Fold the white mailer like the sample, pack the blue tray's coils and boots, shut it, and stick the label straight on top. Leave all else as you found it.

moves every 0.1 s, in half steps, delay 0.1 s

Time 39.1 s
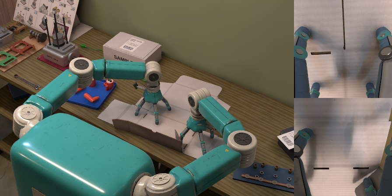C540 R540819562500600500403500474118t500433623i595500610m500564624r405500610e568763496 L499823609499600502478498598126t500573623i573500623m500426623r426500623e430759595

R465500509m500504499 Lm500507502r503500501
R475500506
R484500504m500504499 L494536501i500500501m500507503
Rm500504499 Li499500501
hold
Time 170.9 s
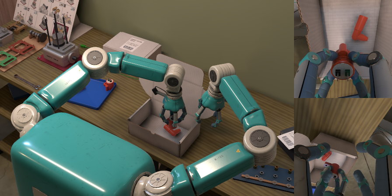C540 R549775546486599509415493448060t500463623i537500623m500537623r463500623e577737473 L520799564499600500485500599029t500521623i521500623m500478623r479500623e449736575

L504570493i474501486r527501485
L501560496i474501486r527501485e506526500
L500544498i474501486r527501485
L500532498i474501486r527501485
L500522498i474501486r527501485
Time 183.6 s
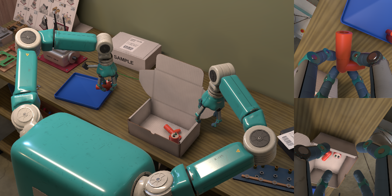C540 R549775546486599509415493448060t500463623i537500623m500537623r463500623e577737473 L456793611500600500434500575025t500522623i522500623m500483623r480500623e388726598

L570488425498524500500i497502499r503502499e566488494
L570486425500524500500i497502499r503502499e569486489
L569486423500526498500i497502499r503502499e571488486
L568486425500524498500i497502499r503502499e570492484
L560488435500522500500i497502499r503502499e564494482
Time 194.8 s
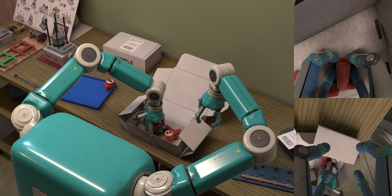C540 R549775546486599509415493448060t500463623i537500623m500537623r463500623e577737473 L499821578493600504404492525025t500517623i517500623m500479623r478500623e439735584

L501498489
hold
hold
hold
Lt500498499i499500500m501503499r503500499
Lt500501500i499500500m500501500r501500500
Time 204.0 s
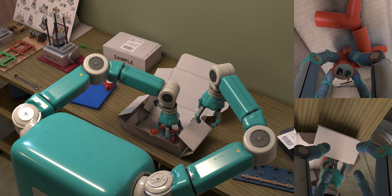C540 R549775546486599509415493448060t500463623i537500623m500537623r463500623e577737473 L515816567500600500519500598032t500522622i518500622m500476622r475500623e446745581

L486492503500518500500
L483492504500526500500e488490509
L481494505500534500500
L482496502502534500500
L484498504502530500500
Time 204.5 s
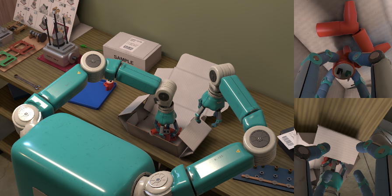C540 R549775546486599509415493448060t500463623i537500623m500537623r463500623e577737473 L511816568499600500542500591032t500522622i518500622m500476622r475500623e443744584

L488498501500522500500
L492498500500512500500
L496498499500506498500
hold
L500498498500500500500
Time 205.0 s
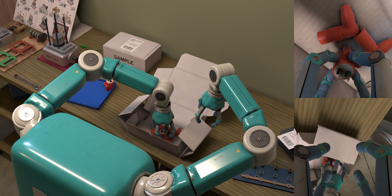C540 R549775546486599509415493448060t500463623i537500623m500537623r463500623e577737473 L509816569500600500553500585032t500522622i518500622m500476622r475500623e441745586

hold
hold
hold
Rt500504500i496500500m500495500r505500500 Lt500489495i482500491m500519492r519500491
Rt500512500i488500500m500488500r512500500 Lt500496499i494500498m500507498r507500498
Rt500509500i491500500m500492500r509500500 Lt500501500i501500500m500499500r499500500
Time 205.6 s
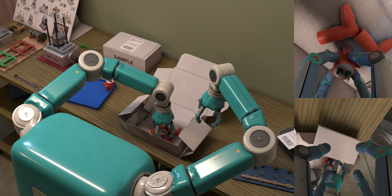C540 R549775546486599509415493448051t500468623i533500623m500532624r468500623e577737473 L509816569500600500553500585032t500522622i518500623m500476622r475500623e441745585

Rt500509498i487500497m500486496r513500496 Lt500502500i502500500m500498500r498500500
Rt500503500i497500500m500496500r503500500 Lt500504500i503500500m500497500r497500500
Rt500508497i489500496m500488496r511500496 Lt500505500i504500499m500497499r496500499
Rt500518492i476500488m500476488r524500488 Lt500510501i513500500m500491500r493500500
Rt500498501i502500501m500503501r498500501 Li513500500m500493500
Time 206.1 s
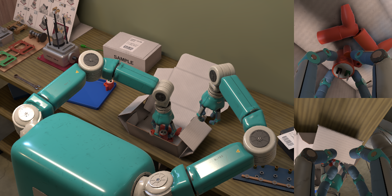C540 R549775546486599509415493448017t500483619i515500618m500514619r486500619e577737473 L509816569500600500553500585044t500528622i524500622m500471622r469500623e441745585

Lt500506501i510500501m500495501
hold
hold
Ri502500501r497500501 L500494500t500501500
L500490500
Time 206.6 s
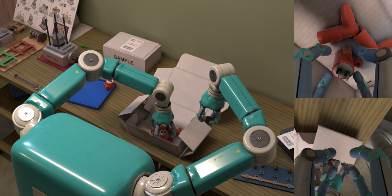C540 R549775546486599509415493448035t500475623i524500623m500524623r476500623e577737473 L509816569500600500553500585055t500534623i534500623m500465623r466500623e441745585

L498478499
L498464499
L498450499
L498442500502504501500e496466493
L498446507505514503500e498466490
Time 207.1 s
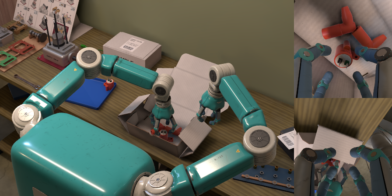C540 R549775546486599509415493448036t500475623i525500623m500524623r476500623e577737473 L509806569499600500553500585055t500534623i534500623m500465623r466500623e440739585

L497456513507524502500
L495472520509534504500
L492482525514542507500
R491498498500502500500 L492486525516546506500
R478500495501506498500 L492488527516548506500
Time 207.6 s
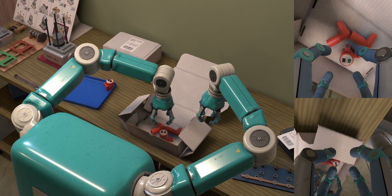C540 R549775546486599509415492448036t500475623i525500623m500524623r476500623e577737473 L508799575496599511578496563055t500535623i534500623m500465623r466500623e440735584

R455504493502516493500 L491490537517546510500e497488497
R434510492501524489500 L489494546517544512500
R414518493502528485500e482476527 L489496554516542515500
R402526496502530483500e474474544 L488502559514538515500
R403534502502528485500e466482560 L489502548511528512500
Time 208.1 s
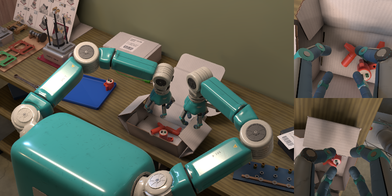C540 R533779545497599513407502465036t500475623i525500623m500524623r476500623e575734476 L505798587492596526596500530055t500535623i534500623m500465623r466500623e439734584

R409544506503526487500 L493500531508518508500
R421554505505520488500 L496498516505508505500
R437556503506514490500
R459548500504506493500
R475534498503502497500
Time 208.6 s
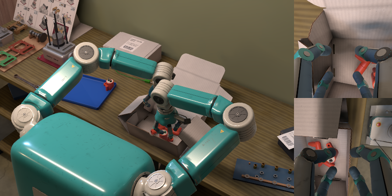C540 R512793546511598516402514482036t500475623i525500623m500524623r476500623e565732493 L504799593490594532598504519055t500535623i534500623m500465623r466500623e439735584

R489516497
hold
hold
hold
R498506499t500505500i495500500m500496500r505500500
R497518497
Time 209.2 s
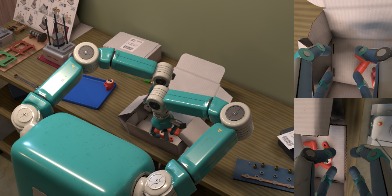C540 R510797546511598517402514483034t500476623i524500623m500524623r476500623e563734496 L504798593490594532598504519055t500535623i534500623m500465623r466500623e439735584

R497530497t500505500i495500500m500496500r505500500
R500538498t500505500i495500500m500496500r505500500
R502540501t500505500i495500500m500496500r505500500
R503534503t500505500i495500500m500496500r505500500
R500522502t500505500i495500500m500495500r505500500e499506504
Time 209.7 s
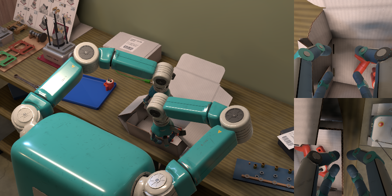C540 R511807546512598517402514483020t500485623i516500623m500518623r484500623e564740498 L504799593490594532598504519055t500535623i534500623m500465623r466500623e439735584

R500508500t500505500i495500500m500495500r505500500e499502502
Rt500505500i495500500m500495500r505500500
Rt500505500i494500500m500495500r506500500
R500498500t500505500i494500500m500495500r506500500
Rt500500499i499500500m500495500r506500500
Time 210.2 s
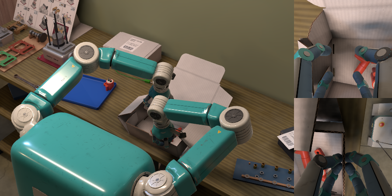C540 R511808546511598517403514483007t500491624i511500624m500511624r491500624e564741498 L504799593490594532598504519055t500535623i534500623m500465623r466500623e439734584

R500502500t500503498i494500497m500496498r505500497
R500504502498500500500t500509494i485500491m500488492r513500491
R503502505495500503500t500515492i478500486m500481487r520500486
R506500509491500506500t500516490i476500484m500479486r522500484
R509498510491500506500t500515491i477500485m500481487r521500485
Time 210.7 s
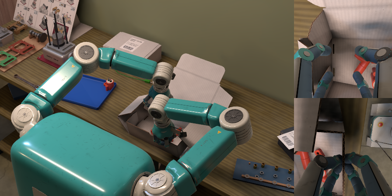C540 R512809548509599513402511483002t500493622i508500623m500508622r493500623e564742498 L504799593490594532598504519055t500535623i534500623m500465623r466500623e439735584

R509498512491500506500i478500485
R507500511491500506500
R506500507493500504500
R503500503
hold
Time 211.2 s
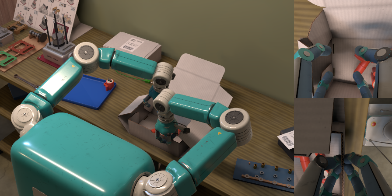C540 R513808549505600506402506482002t500493622i508500623m500508622r493500623e564743499 L504799593490594532598504519055t500535623i534500623m500465623r466500623e439735584

hold
L495498505
L491496513500500498500
L483496523499500496500
L479496530497500497500
L474494535497502495500
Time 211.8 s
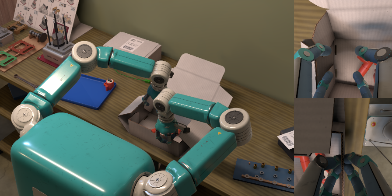C540 R513808549505600506402506482002t500493622i508500623m500508622r493500623e564743499 L502798596491595531598503519055t500535623i534500623m500465623r466500623e436734586

L474494535497502488500
L475494533496502484500
L481494530496502483500
L486494520496502484500
L491496513497502488500e472496511
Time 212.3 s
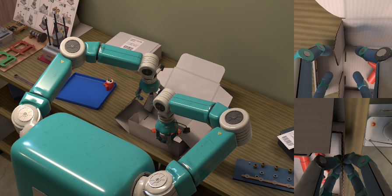C540 R513808549505600506402506482002t500493622i508500623m500508622r493500623e564743499 L496798605504596528598491517055t500535623i534500623m500466623r466500623e421735595

L495496505
hold
Ri478499485m500481488r521499486
Ri478499485r521499485
Ri478499485r521499485 L500498500498500500500t500496500i495500500m500504500r504500500
Ri478499485r521499485 L499502502496500499500m500505500r505500500
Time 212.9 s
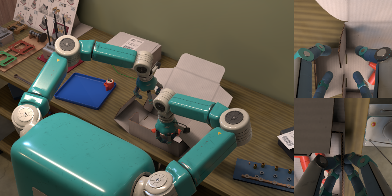C540 R513808549505600506402506482002t500493622i508500623m500508622r493500623e564743499 L495797607507596526598488516054t500534623i533500623m500466623r466500623e420734595

Ri478498485r521498485 L499506504494500500500t500496500i495500500m500505500
Ri478498485r521498485 L502510508491500498500t500496500i495500500m500505500r505500500
Ri478498485r521498485 L503516512487502497500t500496500i495500500m500505500r505500500
Ri478498485r521498485 L501518512487502497500t500496500i495500500m500505500r505500500
Ri478498485r521498485 L500518510491500498500t500496500i494500500m500505500r505500500
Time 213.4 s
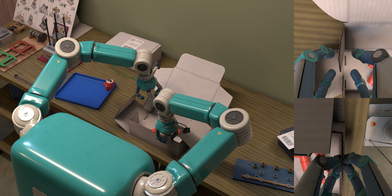C540 R513808550505600506402506482002t500493622i508500623m500508622r493500623e564743499 L495801609509598517598488517039t500527623i526500623m500474623r474500623e419738597

Ri478498485r521498486 L501516506494500500500t500496500i494500500m500505500r505500500
Ri478498485r521498486 L502516501t500496500i494500500m500505500r505500500
Ri478498485r521498486 L502514500t500496500i494500500m500505500r505500500
Ri478498484r521498485 L500512500t500496500i494500500m500505500r505500500
Ri478498484r521498485 L500508500t500496501i494500500m500505500r505500500
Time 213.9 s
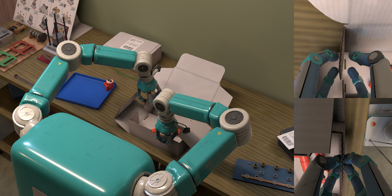C540 R513808549505600506402506482002t500493622i508500623m500508622r493500623e564743499 L496806610509599514598488517026t500521623i517500624m500481623r481500623e420742598

Ri478498485r521498486 L500504500t500496501i494500500m500506500r505500500
Ri478498485r521498486 L500500500t500495500i494500500m500506500r505500500
Ri478498485r521498486 Lt500494500i494500500m500506500r505500500
Ri478498485r521498486 Lt500494500i493500500m500506500r505500500
Ri478498485r521498486 Lt500494500i493500499m500506500r506500500
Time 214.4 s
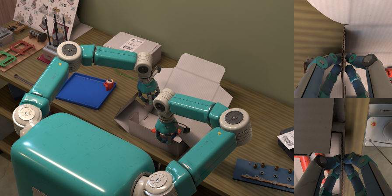C540 R513808549505600506402506482002t500493622i508500623m500508622r493500623e564743499 L496807610509599514598488517012t500514624i510500624m500488624r487500623e420742598

Ri478498485r521498486 Lt500494500i493500499m500506500r506500500
Ri478498485m500482489r521498486 Lt500499499i498500498m500505499r501500499
Ri478497485r521497485 Lt500495497i491500495m500507496r507500496
Ri478497485r521497485 Lt500492495i485500491m500512492r512500493
Ri478497485r521497486 Lt500489494i482500489m500515490r515500491
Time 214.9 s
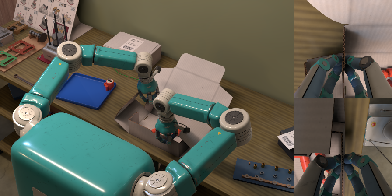C540 R513808549505600506402506482002t500493622i508500623m500509622r493500623e564743499 L496807610509599514598488517004t500510623i507500624m500492624r490500623e420742598

Ri478497485r521497486
Ri478497485r521497486 Li484500490
Ri478497485r521497485 L497496495503500497500
Ri478497485r521497485 L495498489505500497500
Ri478497485r521497485 L491500482509500494500
Ri478497485r521497486 L487502474512500491500
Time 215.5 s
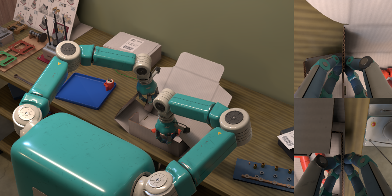C540 R513808550505600506402506482002t500493622i508500623m500509622r493500623e564743499 L495807608512598518597485517003t500509623i507500624m500493623r491500623e418741598

Ri478497485r521497486 L483504471514500490500e476478502
Ri478497485r521497485 L482508469516500490500
Ri478497485r521497485 L484512469516500490500
Ri478497485r521497485 L484516469516500488500
Ri478497485r521497485 L483520471516500488500
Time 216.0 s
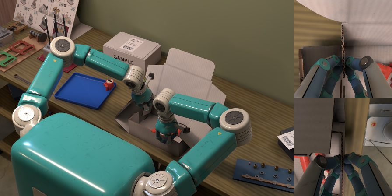C540 R513808550505600506402506482002t500493622i508500623m500509622r493500623e564743499 L492810601522592533595472513002t500509623i507500624m500493623r491500623e413737599

Ri478497485r521497485 L483524473514500490500
Ri478497485r521497485 L484524479513500493500
Ri478497485r521497485 L487524483511500493500
Ri478497484r521497485 L493522487505500495500
Ri478497484r521497485 L496520491501500498500
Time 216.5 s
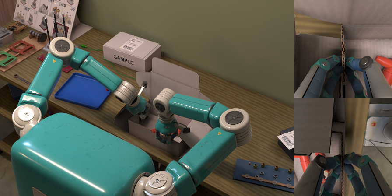C540 R513808549505600506402506482002t500493622i508500623m500509622r493500623e564743499 L489814597530585544592462509002t500508622i507500623m500493623r491500623e412739599

Ri478497484r521497485 L496520493
Ri478497484r521497485 L497520495
Ri478497484r521497485 L497520495
Ri478497484r521497485
Ri478496484r521496485
Ri478496484r521496485
Rt500515490i478496484m500483489r521496485 Lt500489493i479500487m500518488r517500489
Ri478496484r521496485 Lt500480485i467500473m500529475r529500477
Ri478496484r521496485 Lt500473477i460500458m500537461r537500463
Ri478496484r521496485 L497520495499502502500t500473477i459500457m500538460r537500462
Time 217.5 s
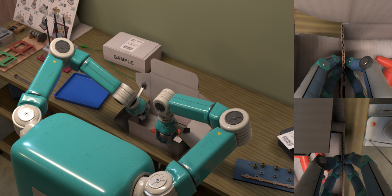C540 R513808549505600507402506482002t500493622i508500623m500509622r493500623e564743499 L489814597531584545592461509001t500507622i507500623m500493622r492500622e412739599

Ri478496484r521496485 L497520495502502500500
Ri478496484r521496485 L495520495509500494500
R500500502i478496484r521496485 L495522495514500490500
Ri477496484r521496485 L495522497517500487500
Ri477496484r521496485 L495522497519502487500
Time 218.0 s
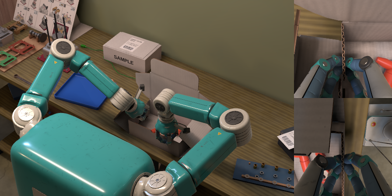C540 R513808549505600507402506482002t500493622i508500623m500509622r493500623e564743499 L489815597537575555588453505001t500508622i507500623m500494622r492500622e413741600

Ri477496485m500483490r521496485 L496522499521502486500
Ri477496484r521496485 L496522499519500487500
Ri477496484r521496485 L498522500516502490500
Ri477496484r521496485 L498520500512504491500
Ri477496484r521496485 L496520501
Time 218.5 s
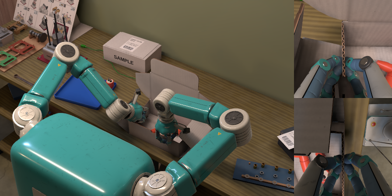C540 R513808549505600507402506482002t500493622i508500623m500509622r493500622e564743499 L489815597543563565584445498001t500507621i507500624m500493622r492500622e416744600

Ri477496484r521496485
Ri477496484r521496485
Ri477496484r521496485
Rt500512493i482498489m500487493r517498490
Rt500504498i494499497m500495498r506499497
Rt500499500i501500500m500501500r499500500
Rt500498500i502500500m500502500r498500500
Rt500497500i503500500m500503500r497500500
Rt500496500i504500500m500504500r496500500
Rt500487500i513500500m500514500r486500500
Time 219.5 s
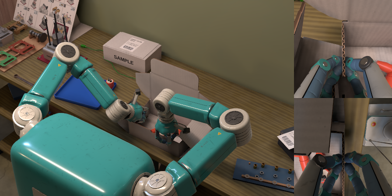C540 R513808549505600507402506482008t500490623i512500623m500512622r490500623e564743499 L489815597543563565584445498001t500507621i506500623m500493622r492500622e416744600

Rt500480500i523500499m500524500r479500500
Rt500478500i530500497m500530499r477500500
Ri518500499m500516500
Ri507500500m500505500
Rt500497500i499500501
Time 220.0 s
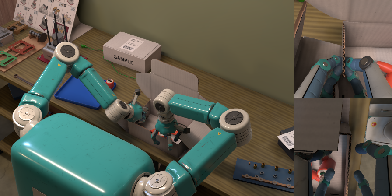C540 R513809550505600507402506482060t500465623i539500622m500539622r466500623e564743499 L489815596544563564583445497001t500508622i506500623m500493622r492500622e415744600

hold
R498492500
R498484500
R498470500
R498460500
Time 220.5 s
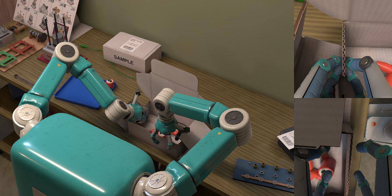C540 R513806549505600507402506482060t500463623i537500623m500537623r464500623e564742499 L489815596544563564583445497001t500508622i506500623m500493622r492500622e415744600

R500448502e496470493
R504440501e499468488
R518432499499500502500e505468478
R535432499499500504500e515474467
R555438497500500508500e524480455
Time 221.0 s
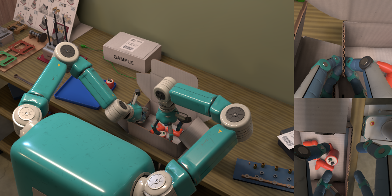C540 R515791549504600507402505482060t500463623i537500623m500537623r464500623e565734494 L489815596545563564583445496001t500508622i506500623m500493622r492500622e415744600

R571450495501500512500
R587468493503500514500
R595482493504500517500
R593490493504500517500
R583494496504498516500
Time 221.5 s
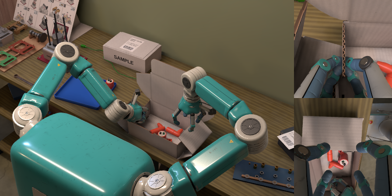C540 R537781548491599509402493482060t500463623i537500623m500537623r464500623e575736477 L489815596545563564583445496001t500508622i506500623m500493622r492500622e415744600

R563498497503498512500
R541498498502500508500
R518498499
hold
R499500502500500500500
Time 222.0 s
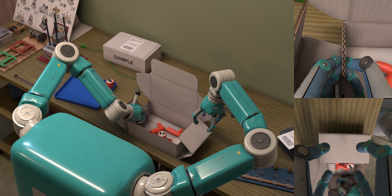C540 R549781547483598511403485481060t500463623i537500623m500537623r464500623e578739472 L489815596545563564583445496001t500508622i506500623m500493622r492500622e415744600

hold
hold
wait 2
R499498502
hold
hold
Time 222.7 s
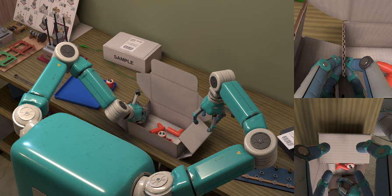C540 R549781547483598511403485481060t500463623i537500623m500537623r464500623e578739472 L489815596545563564583445496001t500508622i506500623m500493622r492500622e415744600

hold
R502506500506500507500
R503512497510502514500
R508522492516502523500e517520452
R508530490522502530500e520530439
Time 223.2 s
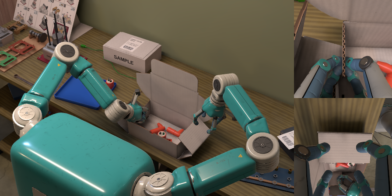C540 R549784547474595518405477480060t500463623i537500623m500537623r464500623e580742467 L489815596545563564583445496001t500508622i506500623m500493622r492500622e415744600

R509534487525502535500
R510536489526504537500
R508536490525504535500
R506536492525502533500
R505536495521502528500
